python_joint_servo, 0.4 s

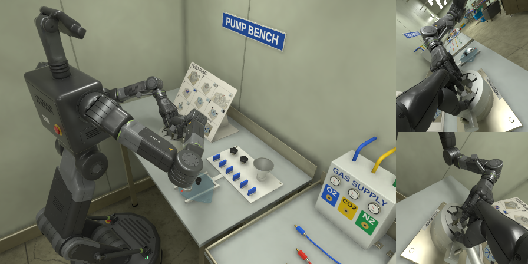R joints 29 66 -41 115 -76 51 129, 361 -190 100, 6 25 -97, 23 94 26, 12, tips 15 28 124, 15 68 125, 6 43 74, -10 40 66, -21 39 59. L joints 45 8 -49 89 77 -77 -47, 382 -110 99, -5 -22 -97, 23 95 -23, 12, tips 15 -28 124, 15 -67 125, 7 -43 74, -10 -40 66, -21 -39 59. Torso joints 390. Base. Camera -375 -1004 910, 60 55 -59, 68 -74 0
right.servo_j([0.500, 1.145, -0.719, 2.008, -1.324, 0.894, 2.253])
right.gripper.move(0.012)
right.move_thumb(0.015, 0.028, 0.124)
right.move_index(0.015, 0.068, 0.125)
right.move_middle(0.006, 0.043, 0.074)
right.move_ring(-0.010, 0.040, 0.066)
right.move_little(-0.021, 0.039, 0.059)
left.servo_j([0.781, 0.139, -0.861, 1.549, 1.349, -1.343, -0.821])
left.gripper.move(0.012)
left.move_thumb(0.015, -0.028, 0.124)
left.move_index(0.015, -0.067, 0.125)
left.move_middle(0.007, -0.043, 0.074)
left.move_ring(-0.010, -0.040, 0.066)
left.move_little(-0.021, -0.039, 0.059)
torso.move(0.390)
base.move(0.000, 0.000, 0.000)

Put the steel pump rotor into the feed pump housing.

right.servo_j([0.506, 1.155, -0.715, 2.015, -1.319, 0.902, 2.261])
right.gripper.move(0.027)
right.move_thumb(0.014, 0.012, 0.126)
right.move_index(0.015, 0.067, 0.125)
right.move_little(-0.021, 0.039, 0.060)
left.servo_j([0.789, 0.140, -0.857, 1.557, 1.351, -1.352, -0.808])
left.gripper.move(0.034)
left.move_thumb(0.015, -0.006, 0.124)
left.move_index(0.015, -0.076, 0.125)
